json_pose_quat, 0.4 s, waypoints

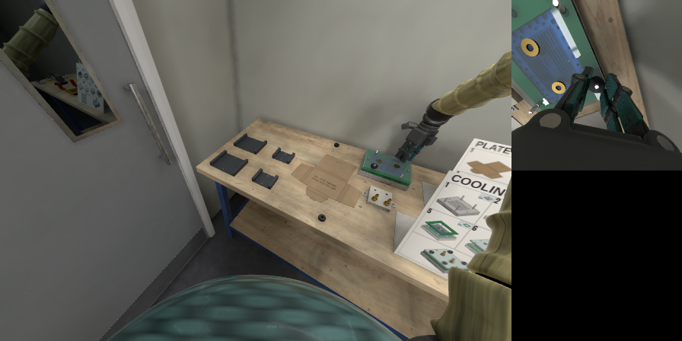R 788 -684 81, 1 0 -100, 33 -94 0, 24. Base. Camera 133 2 597, 72 3 -70, 4 -100 0
{"arm": {"position": [0.788, -0.684, 0.081], "rotation": [0.000, -0.986, -0.167, -0.004], "gripper": 0.024}, "base": [0.000, 0.000, 0.000]}

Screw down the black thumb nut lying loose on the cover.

{"arm": {"position": [0.788, -0.684, 0.082], "rotation": [-0.001, -0.985, -0.172, -0.004], "gripper": 0.019}}
